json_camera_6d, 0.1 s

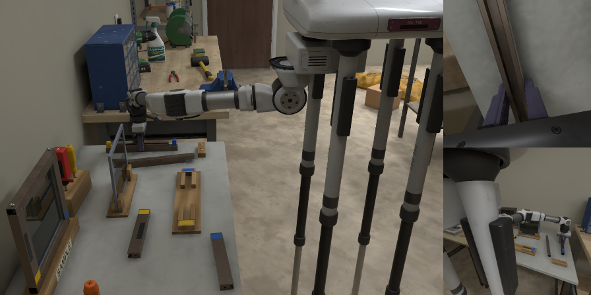R -338 -3 1858, 1 89 46, 5 46 -89, 22. Base. Camera 852, -1 -89 -45
{"arm": {"position": [-0.338, -0.003, 1.858], "rotation": [0.999, -0.033, 0.036, 0.047, 0.456, -0.889], "gripper": 0.022}, "base": [0.000, 0.000, 0.000]}

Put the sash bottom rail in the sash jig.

{"arm": {"position": [-0.336, -0.012, 1.851], "rotation": [0.998, -0.037, 0.044, 0.056, 0.455, -0.889], "gripper": 0.000}, "base": [0.000, 0.000, 0.000]}
